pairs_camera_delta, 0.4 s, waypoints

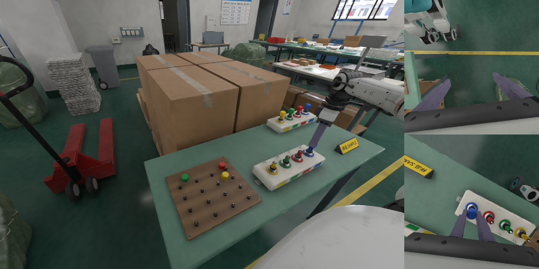R 480 33 673, 0 81 59, -70 42 -57, 28. L -479 199 146, 0 81 59, -82 34 -46, 128. Base. Camera 527, 0 -81 -59

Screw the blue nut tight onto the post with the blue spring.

R: position x=+1 y=+0 z=+0 rotation rx=+0.0 ry=+13.2 rz=+9.7 grip=+15 | L: position x=+0 y=+0 z=+0 | base forward=+0 left=+0 turn_left=+0.0
